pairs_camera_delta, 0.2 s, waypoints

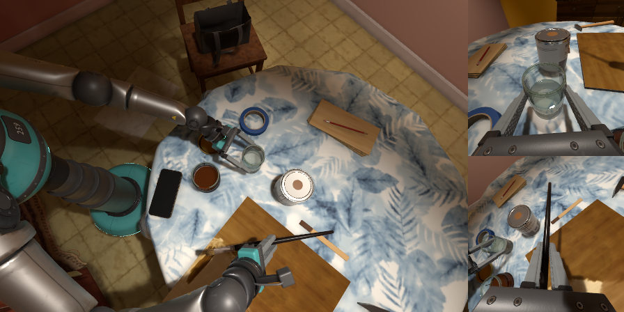R 93 216 584, 47 -9 88, 16 99 2, 13. L 59 9 780, 75 52 41, -44 85 -29, 72. Camera 1563, 3 -30 -95

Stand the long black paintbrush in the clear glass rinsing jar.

R: position x=+2 y=-35 z=-14 rotation rx=+4.7 ry=+1.9 rz=-8.6 grip=-13 | L: position x=+0 y=+0 z=+0 grip=-10
